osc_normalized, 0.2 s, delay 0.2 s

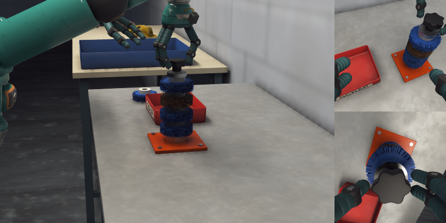R 595 -103 230, -1 0 -100, -96 -28 1, 54, tips 0 -36 145, 12 35 147, -12 35 146. L 511 63 260, 66 -39 -65, -51 -86 0, 104, tips 0 61 145, 12 -60 147, -12 -60 147. Base. Camera 222 -1274 464, 27 92 -29, 96 -28 0

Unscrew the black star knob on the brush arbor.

[0.000, -0.001, -0.002, -0.004, -0.007, -0.642, 0.14, 0.000, 0.000, 0.000, 0.000, 0.000, 0.000, 0.000, 0.000, 0.000, 0.000, 0.000, 0.000, 0.000, 0.000, 0.000, -0.64, 0.000, 0.000, 0.000, 0.000, 0.000, 0.000, 0.000, 0.000, 0.000, 0.000, 0.000, 0.000]
